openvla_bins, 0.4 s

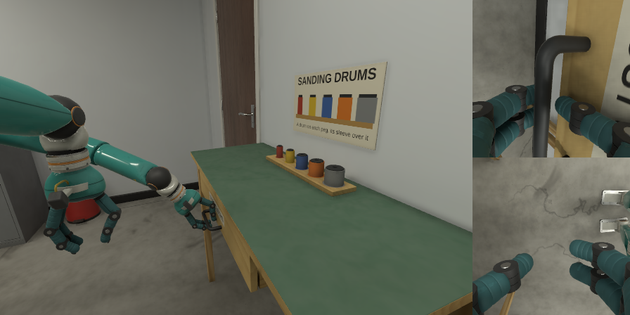R -285 158 431, 4 96 28, -94 13 -32, 32, tips 0 -25 145, 12 24 146, -12 24 146. L -90 219 769, 62 66 41, 70 -71 8, 6, tips 0 12 144, 12 -10 145, -12 -12 146. Base. Camera 1160, -5 -96 -28

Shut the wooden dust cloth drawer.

128 128 128 128 128 128 65 128 128 128 128 128 128 128 128 128 123 129 126 128 128 128 71 128 133 128 128 125 129 128 125 128 128 128 128
